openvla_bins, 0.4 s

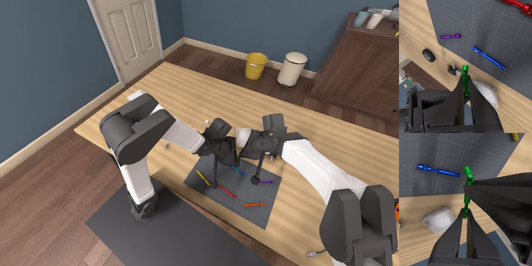R 170 91 742, -34 11 93, -85 -46 -26, 8. L 149 127 723, 70 28 66, -71 17 68, 8. Camera 741, 0 -63 -78

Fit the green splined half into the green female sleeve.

128 130 128 126 128 128 94 128 128 128 128 128 128 9
